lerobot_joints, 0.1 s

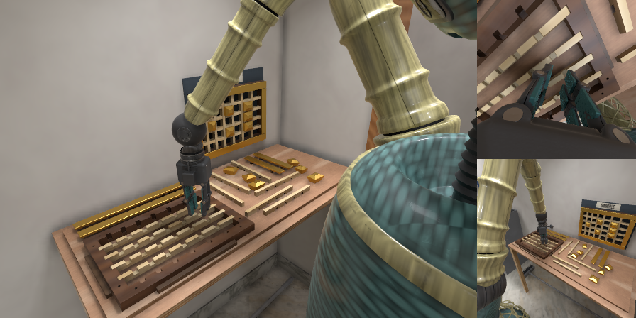R joints 154 6 13 123 -21 -35 92, 603 -148 82, -1 -2 -100, -91 -42 1, 26. Torso joints 512. Camera 96 335 533, 55 -73 -41, -81 -59 -3
{"j1.pos": 154.0, "j2.pos": 5.8, "j3.pos": 13.4, "j4.pos": 122.7, "j5.pos": -20.8, "j6.pos": -35.4, "j7.pos": 92.4, "grip.pos": 23, "t1.pos": 511.6}

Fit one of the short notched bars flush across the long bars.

{"j1.pos": 152.9, "j2.pos": 14.5, "j3.pos": 11.8, "j4.pos": 121.2, "j5.pos": -31.2, "j6.pos": -38.8, "j7.pos": 76.2, "grip.pos": 23, "t1.pos": 512.1}
